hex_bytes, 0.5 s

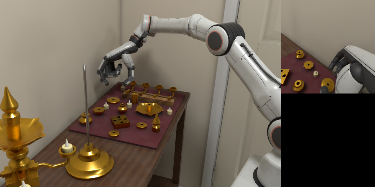R -95 508 1200, -1 92 -38, -100 0 2, 35, tips 22 27 163, 22 105 164, 9 62 105, -14 57 94, -30 56 84. Base. Camera 1345, 1 42 91, 100 -2 0

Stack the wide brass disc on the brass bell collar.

68F7EE9877F98057F2BDE800800800800800800800800800800800800800800800800800800
